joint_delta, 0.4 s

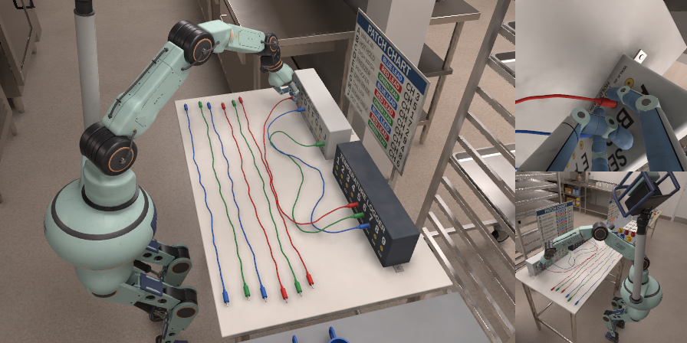R joints -33 42 68 -28 43 49, 607 341 58, 43 1 -90, 90 0 43, 29, tips 0 28 100, 19 7 148, -18 6 146. Torso joints 222. Base. Camera 132 -1050 1037, 18 71 -68, 97 -24 0

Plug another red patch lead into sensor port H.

R499491510500497496499t500500502i497502499m500502501 B500500500
